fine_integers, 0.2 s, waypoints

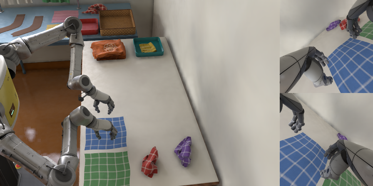R 567 -95 78, 0 1 -100, 100 10 0, 46, tips 14 20 134, 25 82 135, 6 82 135, -11 82 131. L 568 89 77, 0 0 -100, -99 15 0, 45, tips 14 -21 134, 25 -81 135, 7 -81 135, -11 -82 132. Base. Camera 588 -1083 1288, 12 73 -68, 99 -14 2
56709,-9476,7762,-21065,-23275,-95,4575,1351,1984,13428,2486,8162,13520,621,8195,13535,-1122,8192,13140,56782,8908,7658,20452,-23790,-4,4452,1366,-2066,13408,2494,-8130,13508,655,-8145,13516,-1119,-8175,13152,0,0,0

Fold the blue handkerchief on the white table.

56477,-9633,7528,-21101,-23264,77,4552,1338,2004,13427,2505,8193,13525,620,8230,13547,-1118,8179,13159,56471,8729,7387,20411,-23787,-23,4479,1376,-2044,13409,2491,-8136,13506,652,-8172,13512,-1116,-8181,13149,3,-9,-3
